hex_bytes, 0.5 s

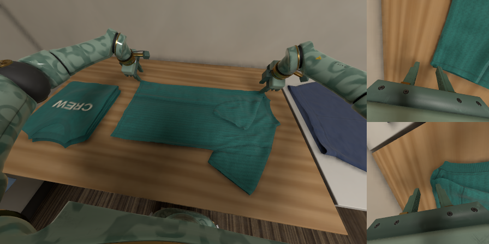R 383 394 494, 6 90 43, -14 44 -89, 40. L -229 390 586, 7 90 43, -12 44 -89, 43. Base. Head 9 54. Camera 447, 0 81 58, 100 0 0

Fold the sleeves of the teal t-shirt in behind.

8157955AF7FA7FC7FD9B67E778E5B87F27F98049CD800800800800800
